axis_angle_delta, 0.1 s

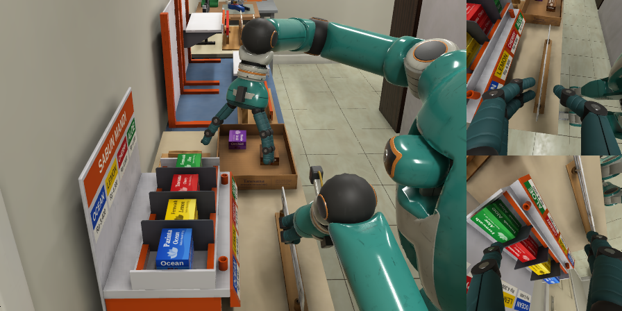R 451 -188 227, 20 23 -95, -89 44 -8, 126, tips 0 -76 146, 12 74 147, -12 74 147. L 330 46 177, 6 -69 -73, -100 -9 0, 28, tips 0 23 145, 12 -22 146, -12 -22 146. Base. Camera 462 712 683, 0 -88 -47, -100 1 -1

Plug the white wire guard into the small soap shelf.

right position: -2.5 -5.6 0.1; rotation: 0.58 -0.11 -0.81 6.8; thumb: 0.0 0.0 0.0; index: 0.0 0.0 0.0; middle: 0.0 0.0 0.0
left position: 0.3 -4.7 -1.0; rotation: 0.64 0.18 -0.74 2.7; gripper: 2.8; thumb: 0.0 0.0 0.1; index: 0.0 0.0 0.0; middle: 0.0 0.0 0.0
base: 0.0 0.0 0.0
